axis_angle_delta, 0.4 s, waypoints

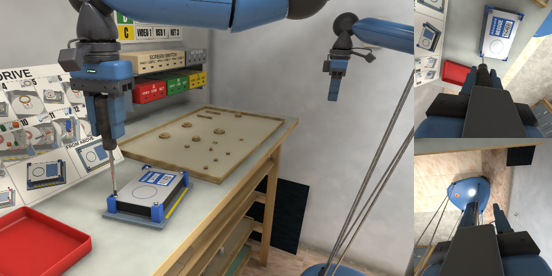R 221 -225 150, 1 0 -100, -5 -100 0, 45. L 634 424 184, 0 0 -100, -100 -4 0, 30. Base. Camera 300 830 360, 31 -88 -36, -94 -34 2

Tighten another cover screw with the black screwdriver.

right position: 0.1 0.0 0.0
left position: 0.0 0.0 0.5; rotation: 0.00 0.00 1.00 24.4; gripper: 0.0
base: 0.0 0.0 0.0
